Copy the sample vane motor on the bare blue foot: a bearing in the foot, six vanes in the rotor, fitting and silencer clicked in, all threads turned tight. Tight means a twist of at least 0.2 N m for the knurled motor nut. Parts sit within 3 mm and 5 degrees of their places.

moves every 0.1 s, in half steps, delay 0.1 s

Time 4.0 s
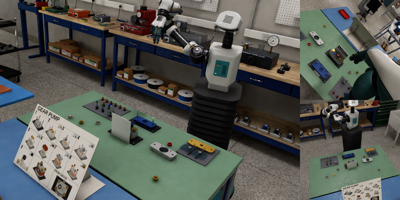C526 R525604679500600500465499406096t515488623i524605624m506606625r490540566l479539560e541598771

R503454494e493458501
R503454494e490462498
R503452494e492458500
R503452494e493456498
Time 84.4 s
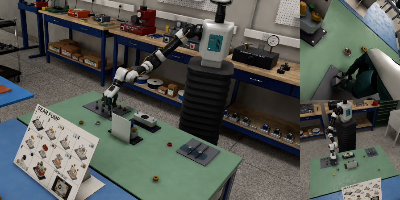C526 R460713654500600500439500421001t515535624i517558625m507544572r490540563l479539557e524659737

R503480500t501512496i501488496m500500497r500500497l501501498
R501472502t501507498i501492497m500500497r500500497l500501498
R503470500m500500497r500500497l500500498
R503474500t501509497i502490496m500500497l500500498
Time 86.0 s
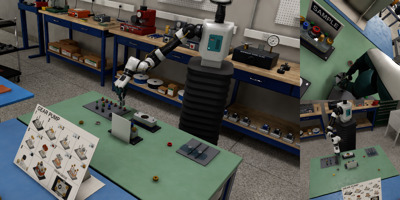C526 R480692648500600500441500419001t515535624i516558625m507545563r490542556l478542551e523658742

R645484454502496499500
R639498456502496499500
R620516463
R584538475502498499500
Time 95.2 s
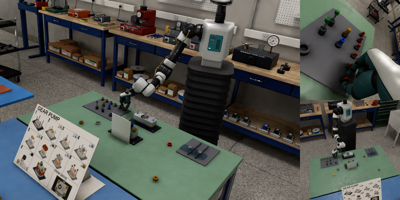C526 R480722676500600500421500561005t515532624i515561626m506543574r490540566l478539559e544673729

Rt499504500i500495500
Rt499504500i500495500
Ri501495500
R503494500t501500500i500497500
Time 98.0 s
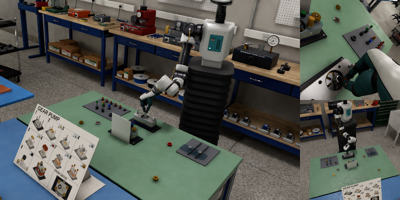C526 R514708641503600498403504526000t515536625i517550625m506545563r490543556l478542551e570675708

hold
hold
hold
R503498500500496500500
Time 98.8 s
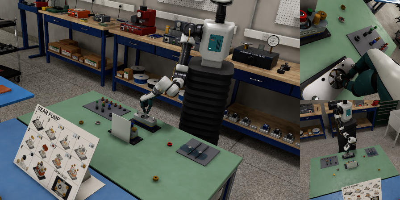C526 R514710641505600498402505521000t515536625i517550625m506545563r490543556l478542551e570675708

R503508500
R504508502
R503506500t502511496i500498498
R503506500
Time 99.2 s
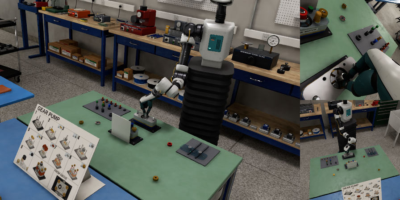C526 R514712641505600498402505521000t515536625i517551625m506545563r490543556l478542551e570675708

R503506500
hold
hold
hold
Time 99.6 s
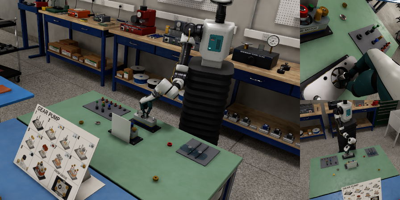C526 R514713641505600498402505521000t515537624i517551625m506545563r490543556l478542551e571675709

hold
Rt502508498
Rt501503499i500499500
Rt500499500i500501500
Rt500497500i500503501
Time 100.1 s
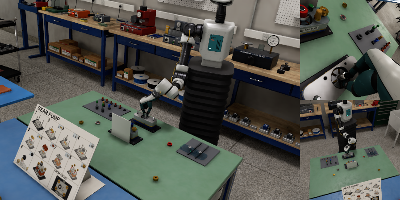C526 R514713641505600498402505521000t515536624i517551626m506545563r490543556l478542551e571675709

Rt500495500i499505501
Rt500491499i497519501m500499505r500498504l501498502
Rt500492500i498517499m500500506r500499504l500499503
R501500502t500498500i498517497m500500506r500498507l501498505
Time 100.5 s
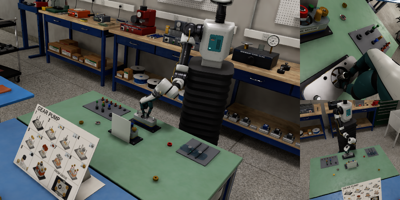C526 R515713641505600498402505521006t515529624i516557626m506544565r490542558l479541552e571675709

Rt500504500i499509498m500498505r500500504l500499503
Rt500505500i499503500m500498504r500500504l501498503
Ri500499502m500499504r500500502l500499503
Ri500498502r500500502
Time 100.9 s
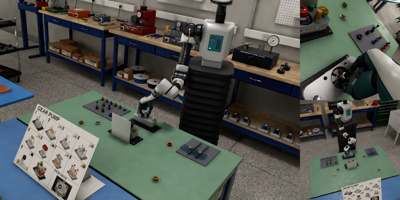C526 R514713641505600498402505521009t515531624i515567624m506543572r490541563l479539557e571675709

Ri500498501r500500502
Ri500497501r500499502l500500501
hold
Ri500497500
Ri500497500
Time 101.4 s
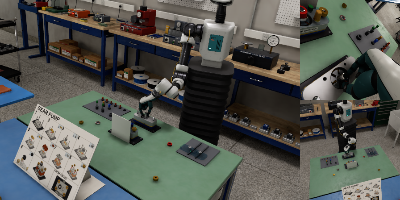C526 R514713641505600498402505521007t515531624i515565626m507543574r490540566l478539559e570675709

hold
Ri500498500
hold
hold
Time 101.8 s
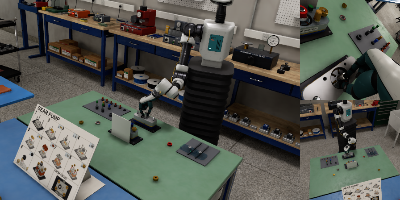C526 R514713641505600498402505521006t515532624i515562626m506543574r490540566l478539559e571675709

hold
R503468500
R503436500i500501499
R499400496498502501500
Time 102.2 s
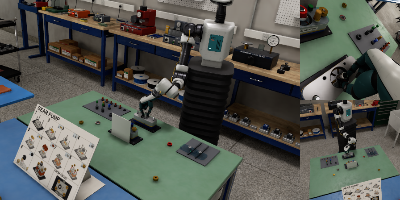C526 R514710641505600498402505521005t515532624i515561626m506543574r490540566l478539559e571675709

R491392502500504500500i500501500
R456414528501512502500
R418452564502522503500
R393490590502528503500
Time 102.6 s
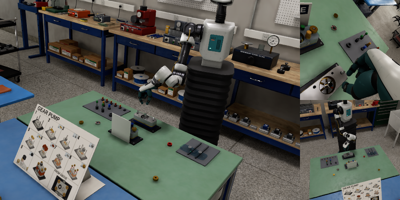C526 R509693643504600498403505526006t515532624i516562625m506543574r490540566l478539559e566673705

R390510600501528502500
R395528603501528502500
R405538601502528503500
R415552596502528503500
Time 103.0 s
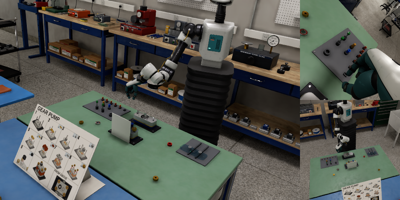C526 R488697662503600498410503543006t515532624i516562625m506543574r490540566l478539559e547672718

R426562588502526503500
R442566573502522503500
R460564557502518503500
R476556538501514502500
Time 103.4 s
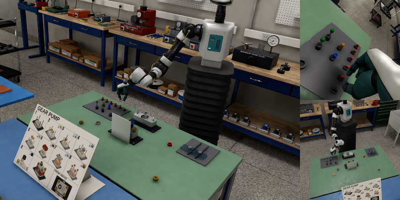C526 R474709678501600499418501557006t515532624i516562625m506543574r490540566l478539559e537669732

R488546524501510502500
R497526512501506502500
R501510504
hold
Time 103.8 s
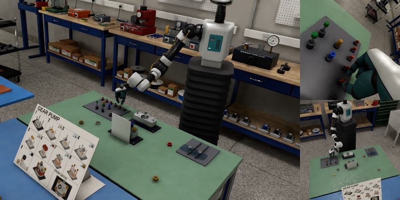C526 R472717682500600500422500562006t515532624i516562625m506543574r490540566l478539559e537669734

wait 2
R503502500500498500500
R506510501500494500500
R506518501
R503522500
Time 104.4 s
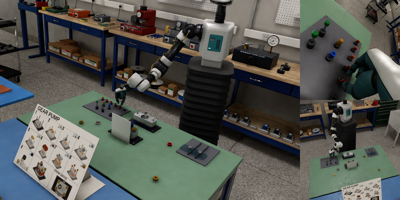C526 R472718682500600500421500561006t515532624i516562625m506543574r490540566l478539559e537669735

R502516499
R502508499
hold
hold
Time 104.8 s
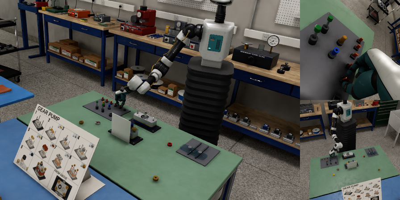C526 R472722682500600500420500560006t515532624i516562625m506543574r490540566l478539559e538670734

R503498500
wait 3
Rt500505500i500495500
hold
Ri501495500
Rt500504500i501494500
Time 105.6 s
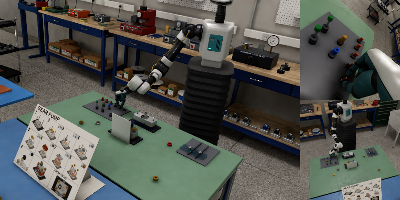C526 R472722682500600500420500560001t515535624i516559626m506543574r490540566l478539559e538670734

Rt500504500i501495500
Rt500504500i501494499
Rt500501499i500497499
Rt501505498i501493498m500500499r500500499l501501499
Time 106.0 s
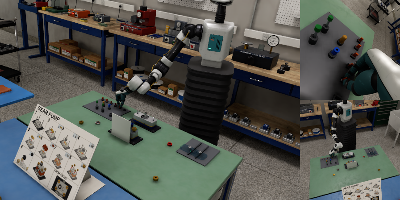C526 R472722682500600500420500560000t515538625i517554626m506543574r490540566l478539559e538670734

Rt501509497i501491497m500500497r500500497l501501497
R503488500
R503478500m500500497r500500497
R503472500i502491497m500500497r500500497l500500498
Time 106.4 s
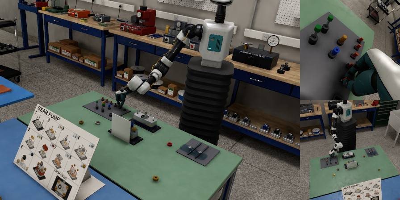C526 R472722682500600500420500560000t515538624i516553626m506543571r490540564l479540557e538670734

R501474502m500500497l500500498
R500482500m500500497r500500497l500500498
Rm500500497r500500497l500501498
hold
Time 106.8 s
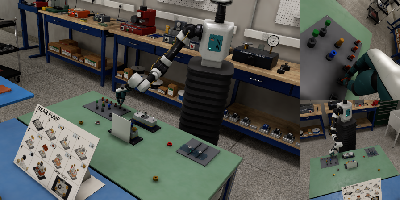C526 R472718683500600500420500560000t515539624i517553626m506543568r490540561l479540554e537669735

Rm500500497r500501497l500501498
hold
R505488486500498500500
R509472466500494500500m500501498r499501499l500501499
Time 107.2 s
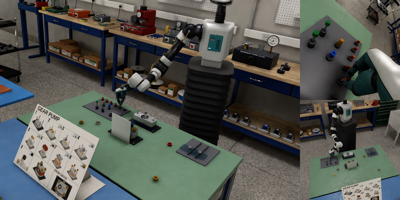C526 R472718682500600500420500560000t515539624i517553626m507543564r491541557l478541552e537669735

R521456434500488503500
R535450409500484503500
R553450391502480503500m500501500r500502499
R566454381502478503500
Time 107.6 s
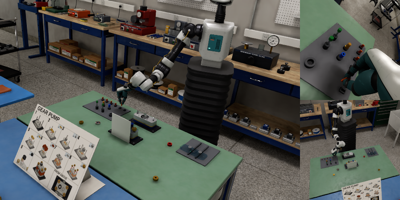C526 R476710669499600500416499554000t515539624i517553626m507544563r490542557l478542551e540670726

R579464376502478503500
R587474380501478502500
R597482385500478503500
R602490396500478503500
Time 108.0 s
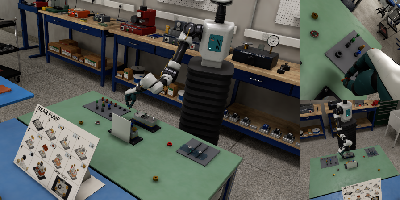C526 R491704646497600502409497540000t515539624i517553626m507545563r490543556l478542551e553669707

R599500416500480503500
R591510442500482503500
R574520475500486503500
R554524505498490501500
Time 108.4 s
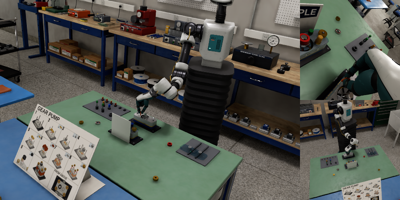C526 R509705631495600501404495528000t515539624i517553626m507545563r490543556l478542551e567668696

R529520518500494500500t502509497
R512510516
hold
R503498500
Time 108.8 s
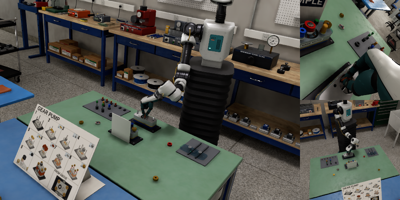C526 R514709633495600501403495525000t515539624i517553626m507545563r490543556l478542551e573671699

hold
hold
hold
R501496502498500501500
R502500503
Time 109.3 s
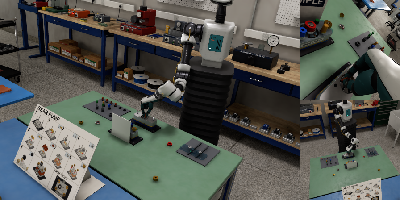C526 R514709632495600501403495525000t516539624i517553626m507545563r490543556l478542551e573671699

R502504503500502503500
R504506502
R503508500
R503508500
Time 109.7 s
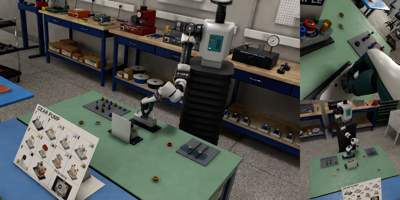C526 R514710633494600501404494526000t516539624i517553626m507545563r490543556l478542551e573671700

R501510502
R502510503
R501506502
hold
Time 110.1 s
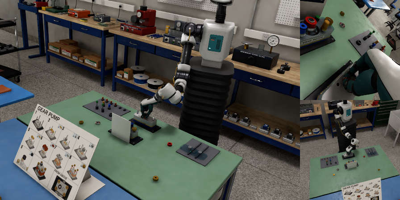C526 R514713633494600501404494526000t516539624i517553626m507545563r490543556l478542551e573671700

R501496502
hold
hold
hold
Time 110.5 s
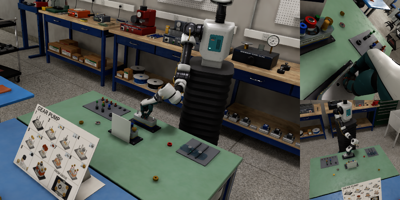C526 R514713633494600501404494526000t515539624i517553626m507545563r490543556l478542551e573671700

Rt503508498
hold
hold
R503498500
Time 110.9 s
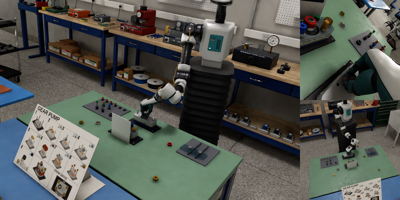C526 R514713633494600501404494526000t516539624i517553626m507545563r490543556l478542551e573671700

R503500500
hold
hold
Rt501504498i500495498
Rt500501500i500499500
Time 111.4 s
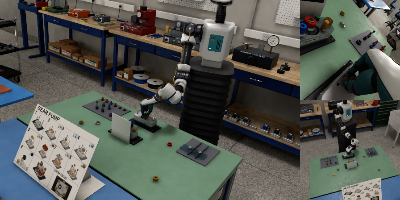C526 R514713633494600501404494526000t516539624i517553626m507545563r490543556l478542551e573671700

Rt500498500i500502500
Rt500496501i500504500
Rt500491500i499511500m500499502r500499502l500499501
Rt500490500i498514499m500499505r500497503l501498503
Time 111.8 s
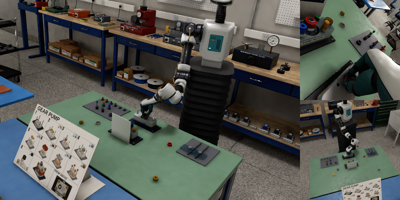C526 R514713633494600501404494526000t515538624i517555626m507545563r490543556l478542551e573671700

Rt500489500i499509498m500500506r500496505l501498506
Rt500491500i499502498m500498505r500499506
Rt499493501i499497500m500498504r500500505
Rt499494501m500499504r500500502l500500502
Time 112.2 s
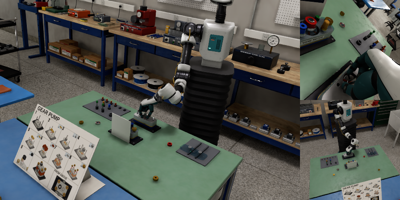C526 R514713633494600501404494526010t516529623i516565625m507543570r490540562l479540557e573671700

Ri500498500m500501503r500500502l500500502
Rt499496501m500500502r500500502
Rt499497501m500501502
Rl500499501
Rr500500501
Rt499498501
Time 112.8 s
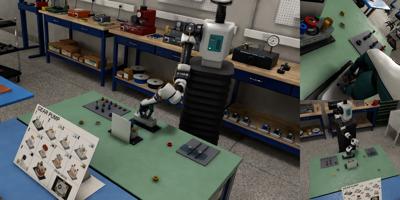C526 R514713633494600501404494526010t515528624i515562625m507543574r490540565l479539559e573671700

R504492502
R504468502t499498501
R503436500t499500501
R501404502t500504500
R491400514500502500500t501505499
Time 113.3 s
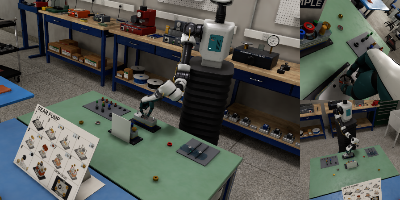C526 R514706633494600501404494526011t514527625i515562625m507544574r490540566l478539560e573671699

R460416547500510500500
R431446579499516498500
R413472600500518497500
R409488603499518496500
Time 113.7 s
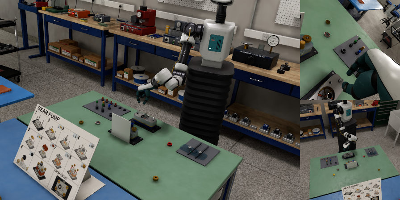C526 R505692642495600500406495532006t515532624i515562625m507544574r490540566l478539560e566671701

R408498604500518497500
R409504603500520497500
R412512603500520497500
R413518600499518498500
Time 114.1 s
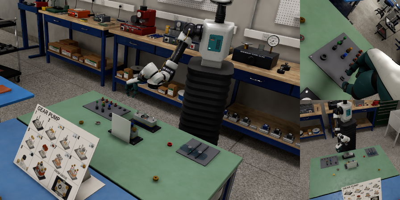C526 R487693662497600501410497544006t515532624i515562625m507544574r490540566l478539560e548672717

R414530599499518498500
R418540594499518498500
R428554584499518498500
R443564567499516498500
